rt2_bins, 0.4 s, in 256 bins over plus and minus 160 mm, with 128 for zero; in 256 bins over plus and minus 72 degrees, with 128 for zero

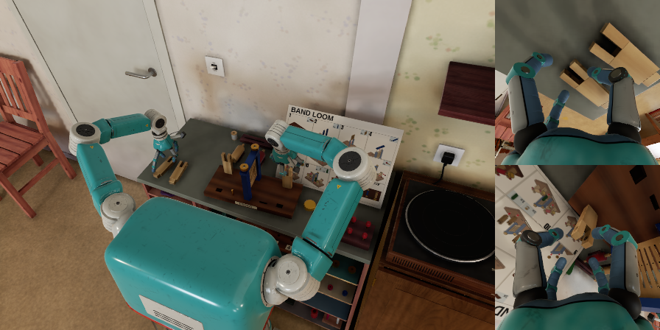R 531 -79 153, 33 -1 -95, -5 100 -3, 58, tips 0 -36 123, 36 0 123, 0 36 123, -36 0 123. L 498 454 34, 2 0 -100, -12 -99 0, 43, tips 0 28 123, 53 0 123, 0 -28 123, -94 0 109. Base. Camera -346 -400 1125, 61 34 -72, 41 -91 -8

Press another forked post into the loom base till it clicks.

0 128 128 128 128 128 128 138 128 128 128 128 128 128 128 128 128 128 128 128 128 128 116 128 128 128 168 128 128 128 128 128 128 128 128 128 128 128 128 128 128 128
